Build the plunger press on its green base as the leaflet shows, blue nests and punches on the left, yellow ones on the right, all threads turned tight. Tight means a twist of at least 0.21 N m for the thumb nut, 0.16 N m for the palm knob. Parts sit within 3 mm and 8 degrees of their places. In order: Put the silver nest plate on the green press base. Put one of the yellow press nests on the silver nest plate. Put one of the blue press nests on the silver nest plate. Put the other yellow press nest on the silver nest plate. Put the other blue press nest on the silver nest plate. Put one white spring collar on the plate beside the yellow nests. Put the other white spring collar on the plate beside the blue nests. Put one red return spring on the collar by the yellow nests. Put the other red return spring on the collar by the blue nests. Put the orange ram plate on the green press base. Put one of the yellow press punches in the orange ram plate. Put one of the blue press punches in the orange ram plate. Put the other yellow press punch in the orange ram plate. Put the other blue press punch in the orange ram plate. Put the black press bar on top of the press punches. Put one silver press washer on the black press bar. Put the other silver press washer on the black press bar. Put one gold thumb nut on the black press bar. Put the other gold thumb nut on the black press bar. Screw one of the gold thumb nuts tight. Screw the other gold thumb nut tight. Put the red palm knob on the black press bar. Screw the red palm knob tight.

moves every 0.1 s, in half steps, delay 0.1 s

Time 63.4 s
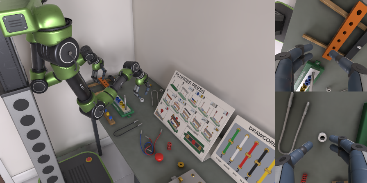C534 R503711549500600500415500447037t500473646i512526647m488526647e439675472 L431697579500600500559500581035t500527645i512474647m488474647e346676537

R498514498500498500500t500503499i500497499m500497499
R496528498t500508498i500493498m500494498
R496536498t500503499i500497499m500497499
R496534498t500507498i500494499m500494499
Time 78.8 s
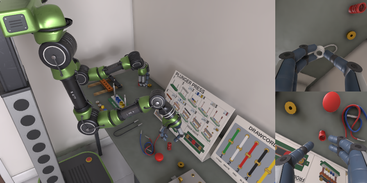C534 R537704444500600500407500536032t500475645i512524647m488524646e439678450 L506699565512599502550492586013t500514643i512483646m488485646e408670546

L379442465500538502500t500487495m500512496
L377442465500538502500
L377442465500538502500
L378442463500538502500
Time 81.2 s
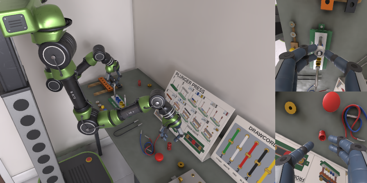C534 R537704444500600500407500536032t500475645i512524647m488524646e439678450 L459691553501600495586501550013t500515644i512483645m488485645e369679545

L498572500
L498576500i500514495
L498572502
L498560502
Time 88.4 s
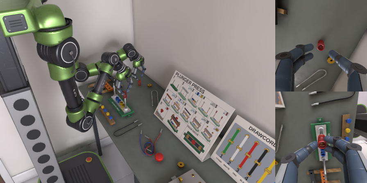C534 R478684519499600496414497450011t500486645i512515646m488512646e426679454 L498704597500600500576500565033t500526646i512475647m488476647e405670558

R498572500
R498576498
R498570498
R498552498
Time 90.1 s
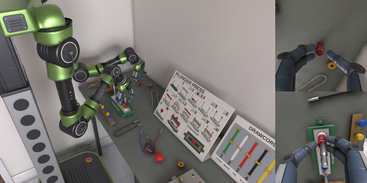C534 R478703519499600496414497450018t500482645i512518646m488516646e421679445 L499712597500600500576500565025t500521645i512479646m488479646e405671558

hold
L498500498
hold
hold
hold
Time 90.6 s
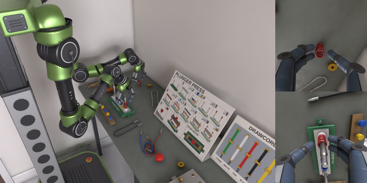C534 R478702519499600496414497450030t500476645i512523646m488523646e421679445 L499713597500600500576500565027t500522646i512478647m488479647e404671558

R499482490500504500500t500495500i500505500m500505500 Lt500495500i500505500m500505500
R503466476500508500500t500489500i500511500m500511500 Li500506500m500506500
R511458445502520498500 Lt500494500i500506500m500506500
R519464414502532498500t500493500 Lt500498499i500502499m500502499
R525470390502542498500 Lt500492497i500506498m500506498
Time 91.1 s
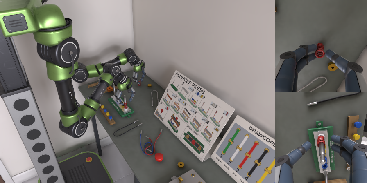C534 R479698516499600497411497454047t500468645i512531646m488531646e420679445 L499713597500600500576500565017t500518646i512483647m488484647e404671558

R528474383502546498500 L498494500t500487495i500510496m500510496
R528476383502546496500 L498474500t500483493i500514495m500514495
R526478388500544496500 L497450496t500484493i500514495m500514495
R519482406500538496500 L479430475500504500500t500486494i500513495m500513495
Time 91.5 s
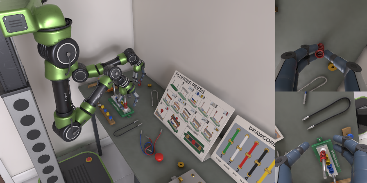C534 R483694497499600499403499477052t500465645i512534646m488534646e413678439 L499712597500600500576500565010t500513644i512485646m488486646e404671558

R515486427500530498500 L460420451500506500500t500488495i500512496m500511496
R508492455 L438422428500508502500t500489495i500511496m500510496
L428426417500510502500t500490496m500509496
L422434410500510502500i500510496
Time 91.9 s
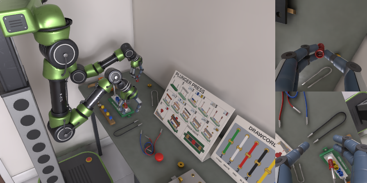C534 R486691485500600501400500495052t500465645i512534646m488534646e408677438 L495702592501600500577499564010t500513644i512486646m488487646e401672555

R500498498 L421438408500510502500t500491497m500508497
L421438408498510502500
L419438408498510502500
L419438406498512500500i500509497
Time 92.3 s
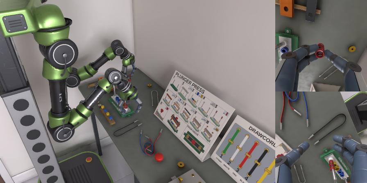C534 R487691483500600500400500496052t500465645i512534646m488534646e408677438 L481689576500600501581499559010t500514645i512486646m488487646e392676550

L421438406500512500500i500508497m500507497
L424442412500510502500t500491496
L431446419500508502500
L445458435498506502500
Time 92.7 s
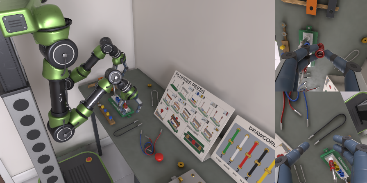C534 R487691483500600500400500496052t500465645i512534646m488534646e408677438 L468679560501600501585499553010t500514645i512486646m488487646e385678546

L459470453498506502500
L475482473t500490496i500510496m500508497
Lt500489496m500509497
L495496495
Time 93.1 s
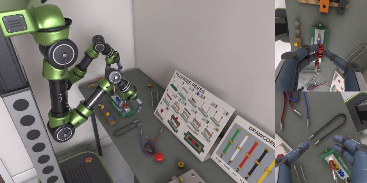C534 R487691483500600500400500496052t500465645i512534646m488534646e408677438 L460673551500600500586499551010t500514644i512486646m488487646e383678544

hold
hold
L493512507498500504500
L490526515495500507500t500491496m500508497
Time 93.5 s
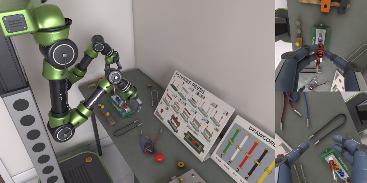C534 R487691483500600500400500496052t500465645i512534646m488534646e408677438 L460673551500600500586500550010t500514644i512486646m488487646e383678544

L490538517495500509500
L493540511
L495540505
L496540502
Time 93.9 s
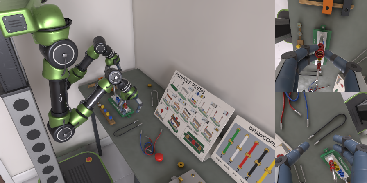C534 R487691483500600500400500496052t500465645i512534646m488534646e408677438 L459678553496600497586505550010t500514644i512486646m488487646e381678545

L498540500t500489496m500509496
L498546500
L498558500
L498572500
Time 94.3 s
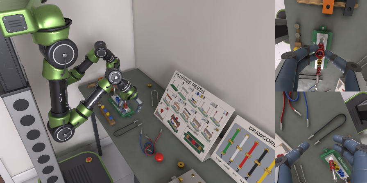C534 R487691483500600500400500496052t500465645i512534646m488534646e408677438 L458685553495600497586505550010t500514644i512486646m488487646e376679545

L496576500
L496572500
L496554500
L498538500
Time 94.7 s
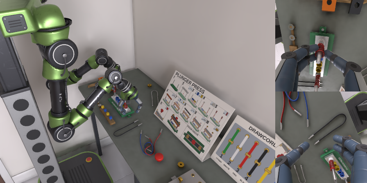C534 R487691483500600500400500496052t500465645i512534646m488534646e408677438 L458697553495600497586506550010t500514644i512486646m488487646e369679545

L498520500
L498508500
hold
hold
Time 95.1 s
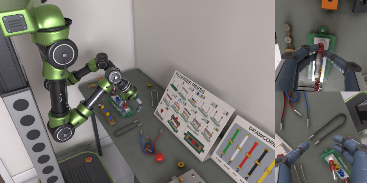C534 R487691483500600500400500496052t500465645i512534646m488534646e408677438 L458702553495600497586505550010t500514644i512486646m488487646e366679545

Lt500492497i500508497m500507498
Lt500497499i500503499m500502499
Lt500501500i500499500m500499500
Lt500502500i500498500m500498500
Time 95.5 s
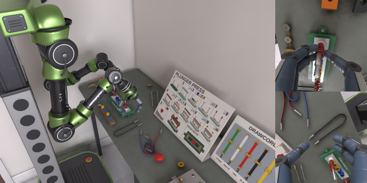C534 R487691483500600500400500496052t500465645i512534646m488534646e408677438 L458703553495600497586505550011t500514644i512485646m488486646e366679545

Lt500503500i500497500m500497500
Lt500504500i500496500m500496500
Lt500509500i500491500m500490500
Li500493500m500492500
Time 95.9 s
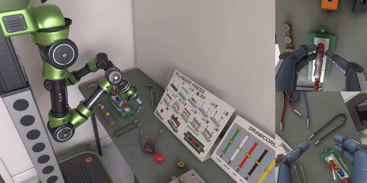C534 R487691483500600500400500496052t500465645i512534646m488534646e408677438 L458702553495600497586505550019t500518645i512482646m488483646e366679545

Lt500506500
Lt500503500
Lt500501501
hold
L498494500
L498474500
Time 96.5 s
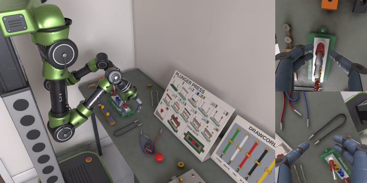C534 R487691483500600500400500496052t500465645i512534646m488534646e408677438 L458702553495600497586505550033t500526645i512475646m488476646e366679545

R496498502 L498448500
R480492514500498500500 L500414500
R462486532500496500500 L498388502
R437488555500492500500 L483378508500496500500
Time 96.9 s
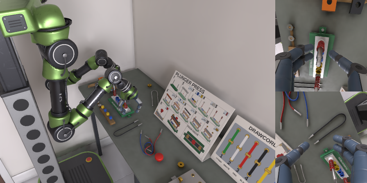C534 R486691484500600500400500496052t500465645i512534646m488534646e408677438 L458695553496600497586505550033t500526646i512475646m488476646e369679545

R417494573500488500500 L464390518502492500500
R403502583500486500500 L438446533502486500500
R397508586500486500500 L416508544502482500500
R396510590502486500500 L401558549502480500500
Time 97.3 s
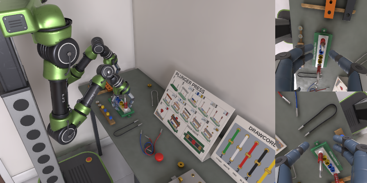C534 R474690494501600499400501490052t500465645i512534646m488534646e411677433 L454678556497600498584504553033t500526646i512475646m488476646e377679545

R394512590502486502500 L398580546502478498500
R396512590502486502500 L394584540502478498500
R398512590500486502500 L393584531502480498500
R402512595500486502500 L388580523502480498500
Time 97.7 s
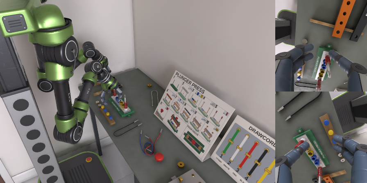C534 R457691509501600500402501482052t500465645i512534646m488534646e419678434 L437689564497600498577503564033t500526646i512475646m488475646e353678543

R409512602500486502500 L383576516502480498500
R422512609502484502500 L380572512502480498500
R437512617502484502500 L380570508502480498500
R457510626502484502500 L382568506502480498500
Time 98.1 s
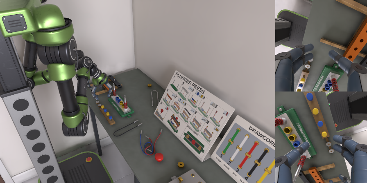C534 R442694526501600499403501474052t500465645i512534646m488534646e424679446 L418702567498600499569502572033t500526646i512475646m488475646e327669535

R474510632502486502500 L389564505502482498500
R488510634502486502500 L407554505502484498500
R496510634502486500500 L429540502502488498500
R500510633502486500500 L460524501
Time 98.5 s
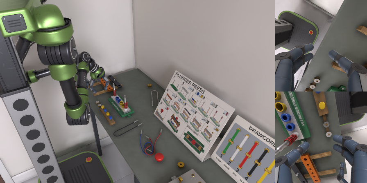C534 R436696548500600499406500466052t500465645i512534646m488534646e423678465 L400713568499600499561501579033t500526646i512475646m488475646e311655520

R502510633502486500500
R502512635502486500500
R502512635502486500500
R502520631502486500500
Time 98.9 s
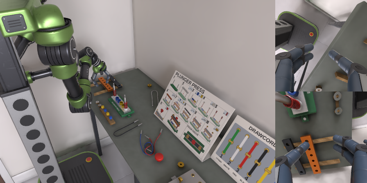C534 R436698570500600499409500458052t500465645i512534646m488534646e422673483 L394716569500600500559500581033t500526646i512475646m488475646e309651513

R501528621502486500500 L500498498
R501542593
R502548563502492500500
R502538531
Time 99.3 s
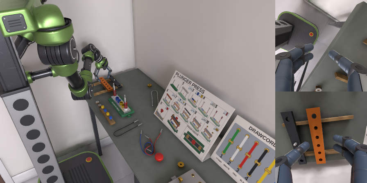C534 R435702591500600499413500451052t500465645i512534646m488534646e422665499 L394716569500600500559500581033t500526646i512475646m488475646e309651513

R503522510
hold
hold
hold
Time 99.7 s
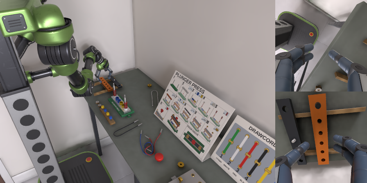C534 R436707595500600499414500450052t500465645i512534646m488534646e422664501 L394716569500600500559500581033t500526646i512475646m488475646e309651513

hold
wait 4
R502514498t500502500i500499500m500499500
R502528496t500510498i500493499m500493499
R502538496t500503500i500498500m500498500
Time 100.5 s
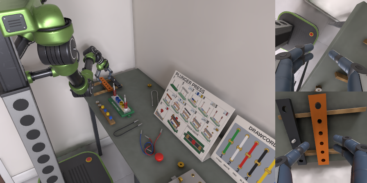C534 R436708595500600500414500450052t500465645i512534646m488534646e422664501 L394716569500600500559500581033t500526646i512475646m488475646e309651513

R500534496502500500500t500511498i500491499m500491499
R500530498t500496501i500501501m500501501
R500524498t500496501
R500516498
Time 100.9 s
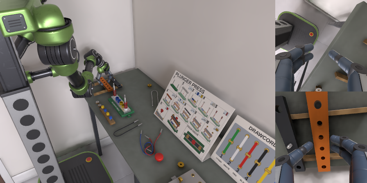C534 R436714595500600500414500450037t500474644i512528646m488528646e423664500 L394716569500600500559500581033t500526646i512475646m488475646e309651513

hold
hold
hold
Rt500504500i500496500m500496500
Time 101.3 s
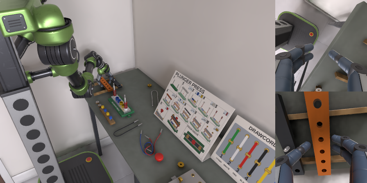C534 R436716595500600500414500450046t500468645i512531646m488531647e423664500 L394716569500600500559500581033t500526646i512475646m488475646e309651513

Rt500505500i500495500m500495500
Rt500505500m500495500
Rt500505500i500495500m500495500
Rt500505500i500495500m500495500
Rt500503499i500498499m500497499
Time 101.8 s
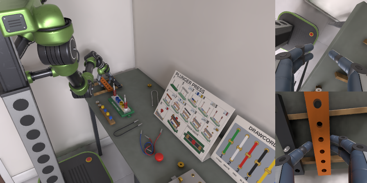C534 R436716595500600500414500450036t500473645i512526647m488526647e423665500 L394716569500600500559500581033t500526646i512475646m488475646e309651513

Rt500511496i500492497m500491497
Rt500518493i500486495m500485495
Rt500520492i500484495m500484495
Rt500520492i500483495m500483494
Rt500522491i500481494m500481493
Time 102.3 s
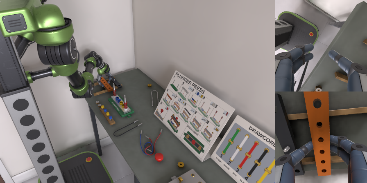C534 R436716595500600500414500450030t500477644i512524646m488524646e423665500 L394716569500600500559500581033t500526646i512475646m488475646e309651513

Rm500480493
R500492498t500522491
R500474498
R500448498
R500416498
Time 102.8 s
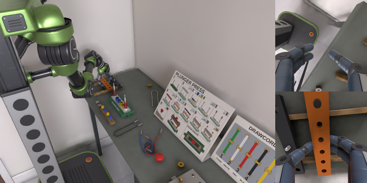C534 R436714595500600500414500450030t500477644i512524646m488524646e423665500 L394716569500600500559500581033t500526646i512475646m488475646e309651513

R500390498
R503376492
R506374481
R519384458
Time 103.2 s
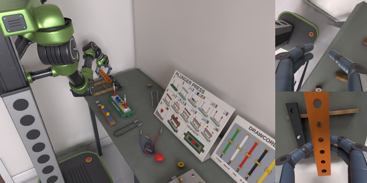C534 R437697595500600501414501450030t500477644i512524646m488524646e423663502 L394716569500600500559500581033t500526646i512475646m488475646e309651513

R532400433
R545430409
R555454394
R558474384
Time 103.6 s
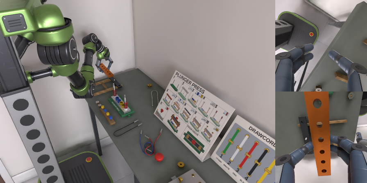C534 R442681584500600501414501449030t500477644i512524646m488524646e424665499 L394716569500600500559500581033t500526646i512475646m488475646e309651513

R561482382
R561486380 L500500498
R561488380
R563488381
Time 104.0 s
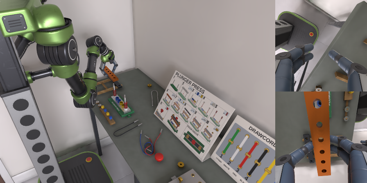C534 R452678565500600501414501449030t500477644i512524646m488524646e428671487 L395716569500600500559500581033t500526646i512475646m488475646e309651513

R561490380
R560498384
R556508390
R545526413
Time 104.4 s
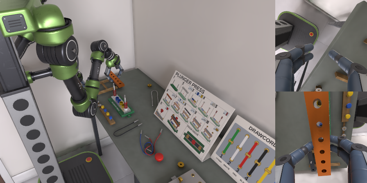C534 R462677545500600501414500449030t500477644i512524646m488524646e430676474 L395717569500600500559500581033t500526646i512475646m488475646e309651513

R530538439
R514532467
R506518487
hold
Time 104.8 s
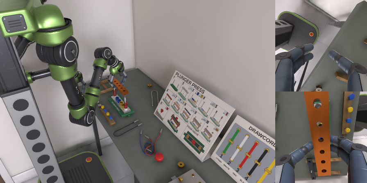C534 R467683535500600501414500449030t500477644i512524646m488524646e428678462 L395716568500600500559500581033t500526646i512475646m488475646e309651513

hold
hold
R500510500498500502500
R500522500
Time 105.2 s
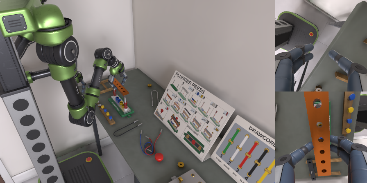C534 R468683535500600500414500450030t500477644i512524646m488524646e428678461 L395716569500600500559500581033t500526646i512475646m488475646e309651513

R500530500498500504500
R500530500
R500528500
R500528498
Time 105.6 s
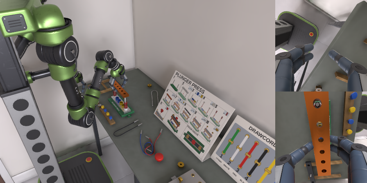C534 R468688536498600499414498450030t500477644i512524646m488524646e428678460 L395716569500600500559500581033t500526646i512475646m488475646e309651513

R498530498
R498532498
R498534498
R500536500
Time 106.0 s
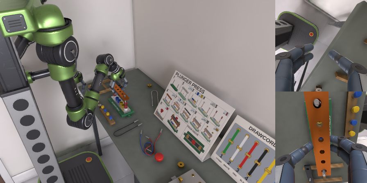C534 R468693535498600499414498450030t500477644i512524646m488524646e427679457 L395716569500600500559500581033t500526646i512475646m488475646e309651513

R500532500
R500526498t500521492i500480494
hold
hold
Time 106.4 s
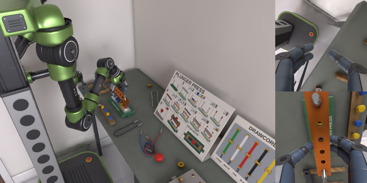C534 R468699535498600499414498450030t500477644i512524646m488524646e426679454 L395716569500600500559500581033t500526646i512475646m488475646e309651513

hold
R500500500t500516495i500486496m500485496
Rt500505499i500495499m500495499
Rt500499500i500501500m500501500
Rt500498500i500502500m500502500
Rt500497500i500503500m500503500
Rt500496500i500504500m500504500
Rt500494500i500505500m500505500
